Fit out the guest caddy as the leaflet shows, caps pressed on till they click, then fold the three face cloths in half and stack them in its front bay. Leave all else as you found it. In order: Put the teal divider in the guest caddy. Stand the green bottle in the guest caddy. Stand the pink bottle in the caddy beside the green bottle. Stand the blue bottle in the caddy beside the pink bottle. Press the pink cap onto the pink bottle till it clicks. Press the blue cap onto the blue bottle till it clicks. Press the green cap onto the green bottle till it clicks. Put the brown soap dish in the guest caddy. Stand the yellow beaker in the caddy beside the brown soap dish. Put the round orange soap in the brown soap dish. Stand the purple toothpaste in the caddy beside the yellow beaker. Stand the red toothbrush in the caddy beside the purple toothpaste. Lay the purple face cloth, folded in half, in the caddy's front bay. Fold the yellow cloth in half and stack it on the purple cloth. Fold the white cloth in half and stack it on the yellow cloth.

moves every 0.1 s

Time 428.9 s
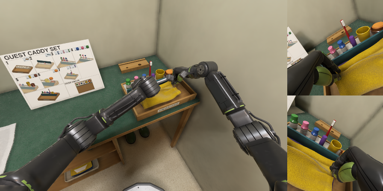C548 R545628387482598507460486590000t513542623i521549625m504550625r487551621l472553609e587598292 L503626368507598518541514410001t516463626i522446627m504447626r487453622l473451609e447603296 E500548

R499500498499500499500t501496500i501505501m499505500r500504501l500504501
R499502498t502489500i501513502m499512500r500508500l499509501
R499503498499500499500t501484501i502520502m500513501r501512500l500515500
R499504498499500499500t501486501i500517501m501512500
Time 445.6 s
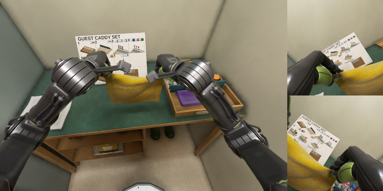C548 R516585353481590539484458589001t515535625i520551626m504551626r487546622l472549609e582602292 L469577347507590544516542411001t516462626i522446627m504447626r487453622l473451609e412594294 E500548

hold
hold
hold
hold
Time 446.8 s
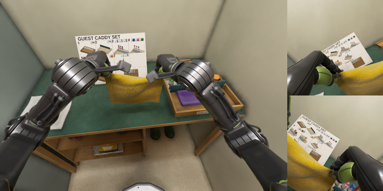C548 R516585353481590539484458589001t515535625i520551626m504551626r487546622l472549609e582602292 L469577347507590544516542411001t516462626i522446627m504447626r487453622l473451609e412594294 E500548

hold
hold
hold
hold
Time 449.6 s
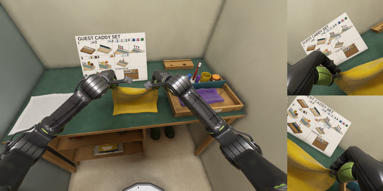C548 R515617369481595526485471594001t515535625i520551626m504551626r487546622l472549609e579609286 L468609363509595531514529405001t516462626i522446627m504447626r487453622l473451609e410603284 E500548

R498514517498501500500 L498517521498500499500
R498514517498501499500e493494508 L498518521498500499500
R499514517497501499500 L498518521498501499500
R499514517 L498518520498501500500
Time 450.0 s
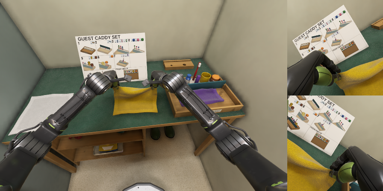C548 R514624377483596523486475596001t515535625i520551626m504551626r487546622l472549609e576607289 L467618372510596527514525404001t516462626i522446627m504447626r487453622l473451609e412603286 E500548

R498515516498500500500 L497518520498501500500
R498514516497501500500 L497518520498500499500e506496508
R499514517497501500500 L498518521498500499500
R499515517498501500500 L498517521498501500500
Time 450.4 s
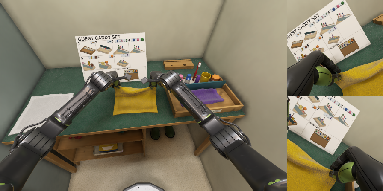C548 R513631384483597519487479597001t515535625i520551626m504551626r487546622l472549609e571605292 L466627382511597523513521403001t516462626i522446627m504447626r487453622l473451609e415602288 E500548

R499514517498501499500 L498517520497501500500
R499514517498501499500 L498517520497500499500
R499514517498501500500 L497518520498500499500
R498514516497500500500 L498518520498501500500
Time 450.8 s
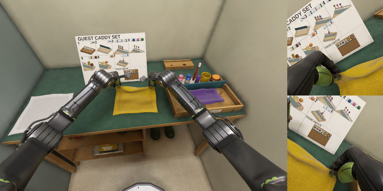C548 R513638392484598515488483598001t515535625i520551626m504551626r487546622l472549609e565602296 L465635391512598518512517402001t516462626i522446627m504447626r487453622l473451609e420601292 E500548

R498513516498500500500 L498517519498501500500
R499512514498501500500 L498514517498500500500
R500508510 L498510512499500500500
R500504506 L500506507
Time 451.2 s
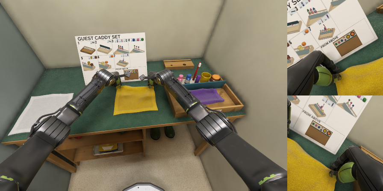C548 R512643397484598512488486598001t515535625i520551626m504551626r487546622l472549609e559598300 L464641397512598515512514402001t516462626i522446627m504447626r487453622l473451609e426598296 E500548

R500501501500500499500 L500502502500500500500
L500499500
R500498499
hold
hold
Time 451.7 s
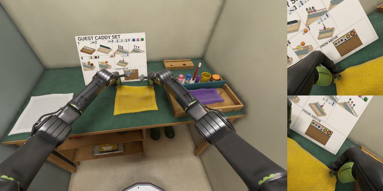C548 R512644398485598512488486598001t515535625i520551626m504551626r488546622l472549609e558597300 L464642398512598515512514402001t516462626i522446627m504447626r487453622l473451609e427598297 E500548

Rr500501500
Rt502518493i500492496m500497497r500505500l500504500 Lt501482493i498509496m500503497r500496500l499496500
Rt501505497i501503499m500506499r500512500l499509501 Lt500496497i499499499m500495499r500493500l499491501
Rt500496499i500511500m500512499r500515500l499516501 Lt499506499i499491500m500491500r499482502l499485501
Rt500494500i500514501m501511500l500510500 Lt499508499i499491499m500491500r500486501l500490500
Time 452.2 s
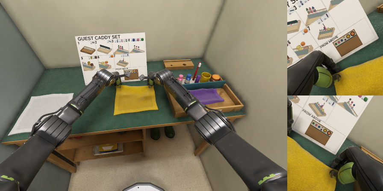C548 R512644398485598512488486598008t515535624i521558626m504559625r487559622l471561610e558597300 L464642398512598515512514402008t515464624i521442626m504441625r487441623l472440610e427598297 E500548

Rt500492501i499510500m501508500r500507500 Lt500509500i500490499m500493500r500491499l499491500
Rt500496500i500503499m500503500l501503499 Lt500504500i500496499m500497500l501496499
Rt500499500i500499499 Li500499500l501497499
Rm500499500 Li500502500m500501500
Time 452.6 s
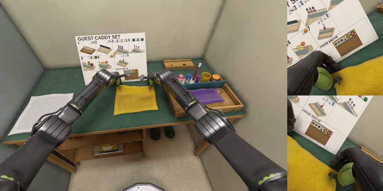C548 R512644398485598512488486598019t515530624i521564625m504564625r487564622l473565609e558597300 L464642398512598515512514402019t515470624i521436626m504436626r487436621l473435609e427598297 E500548

hold
Li500501500
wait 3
R501496498t500489500i500511500m500512500r500510500l500512500 L500496498t500511500i500488500m500488500r500490500l500488500
R501491497t500486500i500514500m500513500 L500492497t500514500i500486500m500487500
R501485496499500501500i500512500m500512500r500510500l500512500 L501486495499500499500t500512500m500488500r500489500l500488500
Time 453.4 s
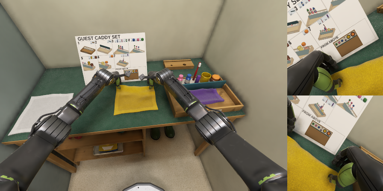C548 R512642397485598512488486598035t515522625i521572625m504572626r487571622l472575609e559597300 L464640398512598515512514402035t515478625i521428626m504428625r487429621l473425609e427598297 E500548

R501482494498500501500r500507500 L501482493r500493500
R501484490498500500500 L501484488499500500500
R500489485 L501490482498500501500
R501495478499500499500 L502495474498500501500
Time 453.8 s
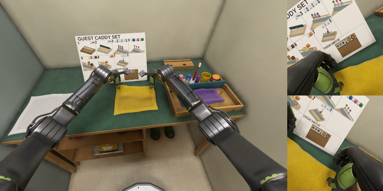C548 R512636394484598510488488599046t515516624i521577625m504577626r487577622l472580609e562598299 L465635393512598513512512401046t515484624i521423626m504423625r487422621l473420609e423598295 E500548

R502499472498500498500 L503499467498499501500e485509487
R502501469498499498500 L504500464497499501500
R502501469498499498500 L505500463497499501500
R503501469497499498500e514509489 L505501463497499501500
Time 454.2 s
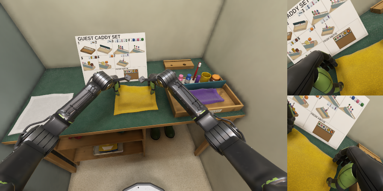C548 R513636382487599508488491599046t515516624i521577625m504577626r487578622l472580609e568604294 L466635379511599511513509401046t515484624i521423626m504423625r487422621l473420609e417602289 E500548

R502501470497499498500e514507490 L504502464497499502500
R502502471498499498500 L504502466
R502502474498499499500 L503502469498500501500
R501504481498500499500 L502504477498500501500
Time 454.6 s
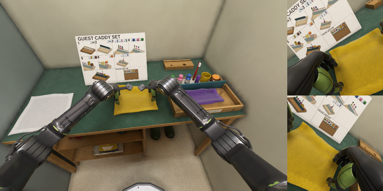C548 R513637369490599505486494599046t515516624i521577625m504577626r487578622l472580609e573608289 L467636364509599508514507401046t515484624i521423626m504423625r487422621l473420609e412606283 E500548

R501507487498500499500 L502508484498500501500
R501512491 L502512489498500501500
R501513493499500499500 L501513491498500501500
R500511495499500499500 L501510493
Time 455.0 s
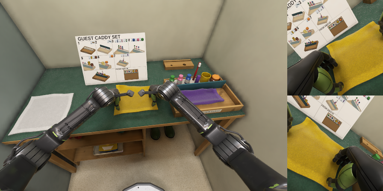C548 R514641366491600503486496599046t515516624i521577625m504577626r487578622l472580609e574610286 L468640359507600506514505401046t515484624i521423626m504423625r487422621l473420609e412608280 E500548

R499507496 L501507495499500500500
R500503497
hold
L500499499
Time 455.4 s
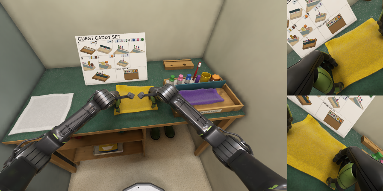C548 R514644364491600502486497599046t515516624i521577625m504577626r487578622l472580609e574611285 L468643358507600504514503401046t515484624i521423626m504423625r487422621l473420609e412609279 E500548

hold
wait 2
R501501499 L501501499
R501505500 L502504500
R502508500500500499500 L502507500
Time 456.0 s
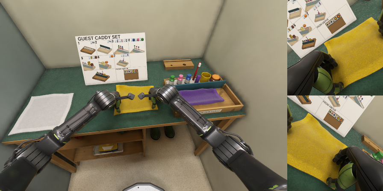C548 R514646365492600502486497599046t515516624i521577625m504577626r487578622l472580609e574611285 L468644358507600504514503401046t515484624i521423626m504423625r487422621l473420609e412609279 E500548

R502509500 L502508500
R502507500 L501507499
R501505499 L501504499
Rt500501500 L501503499
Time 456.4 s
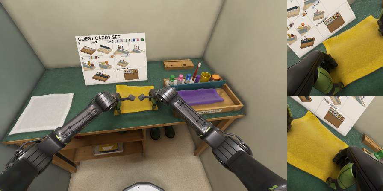C548 R514648365492600502486497599046t515516624i521577625m504577625r487578622l472580609e574612285 L469646359507600505514504401046t515484624i521423626m504423625r487422621l473420609e413610279 E500548

hold
R501503500
Lt501500500
hold
Rt499501500
R501502499 Lm499499500
Rm499501500
Lt502500500
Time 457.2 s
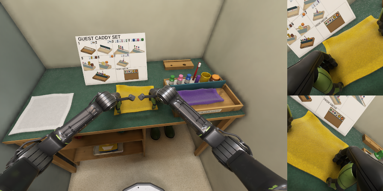C548 R514648365492600502486497599046t515516624i521577625m503577625r487578622l472580609e574612286 L469646359507600504514503401046t514484624i521423626m503423625r487422621l473420609e413610279 E500548

Rt499502500
L500502499m500499500
Rt500505500i500495500m500495500r500495500l500495500 Lt501495500i500505500m501504500r500505500l500505500
hold
Rt500505500i500495500m501495500r500495500 Li500506500r500505500l500505500
R501503499t500505500i500495500m501495500r500495500l500495500 Lt501495500i500506500m500505500r500505500l500505500
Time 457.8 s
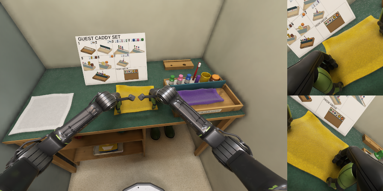C548 R514648365492600502486497599041t515516625i521573625m504573625r487573622l473575609e574612286 L469646359508600504514503401042t514483624i521427626m504425625r487427621l472425609e413610279 E500548

Rt500505500i500495500m500495500r500495500l500495500 Lt501495500i500506500r500505500l500505500
Rt500501500i500495500m500495500r500495500l500495500 Lt501500500i500506500m500505500r500505500l500505500
R501502500i500495500m500494500r500495500l500495500 Li500506500m500505500r500505500l500505500
Ri500495500m500494500r500495500l500495500 Li500506500m500505500r500505500l500505500
